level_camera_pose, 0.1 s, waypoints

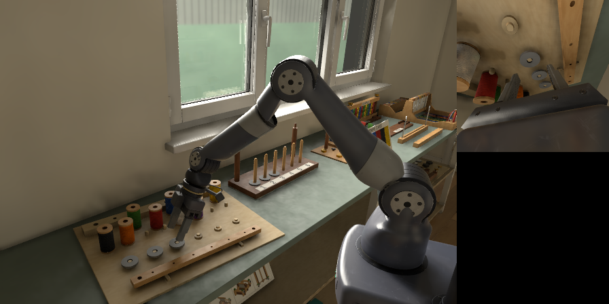R -147 585 817, -37 90 -21, 48 -1 -88, 59. Base. Camera 649, 0 38 92, 100 -1 0
R463646454463590479548499412059 B500500500

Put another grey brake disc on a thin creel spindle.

R463648454462590479548500412059
